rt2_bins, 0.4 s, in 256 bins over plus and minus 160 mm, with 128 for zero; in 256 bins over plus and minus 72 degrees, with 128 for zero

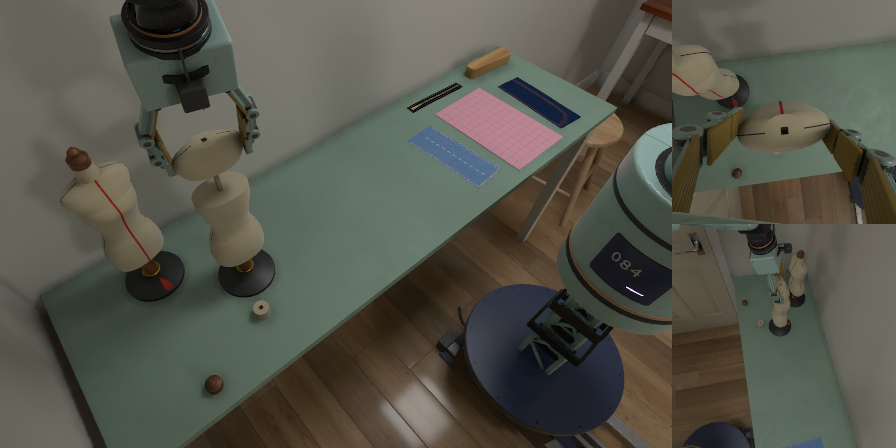R 672 -565 384, -6 -24 -97, -96 26 0, 115. Camera 838 -38 858, -39 -47 -80, -77 64 0

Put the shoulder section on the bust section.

0 128 128 105 128 128 128 104
